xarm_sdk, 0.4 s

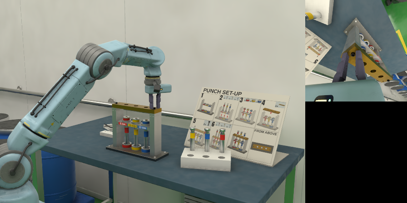R 642 -102 226, 0 0 -100, -86 51 0, 19. Base. Camera -463 -901 497, 80 58 -18, 59 -81 0
arm.set_servo_cartesian([642.3, -102.1, 225.7, -179.9, -0.1, -120.8])
arm.set_gripper_position(219)
base.move(0.0, 0.0, 0.0)

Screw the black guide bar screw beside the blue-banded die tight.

arm.set_servo_cartesian([641.1, -107.9, 226.0, -180.0, -0.1, -73.1])
